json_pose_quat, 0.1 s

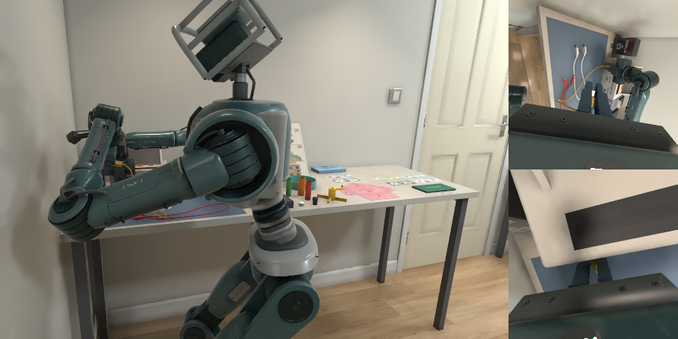R 474 -454 44, 8 -26 -96, -97 -26 -1, 14. L 414 -167 218, 26 -66 -71, 7 -72 69, 7. Base. Camera 57 863 460, -8 -97 -24, -100 7 3
{"right": {"position": [0.474, -0.454, 0.044], "rotation": [0.077, 0.786, -0.603, 0.112], "gripper": 0.014}, "left": {"position": [0.414, -0.167, 0.218], "rotation": [0.368, 0.920, 0.080, 0.108], "gripper": 0.007}, "base": [0.000, 0.000, 0.000]}

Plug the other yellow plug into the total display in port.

{"right": {"gripper": 0.026}, "left": {"gripper": 0.000}}
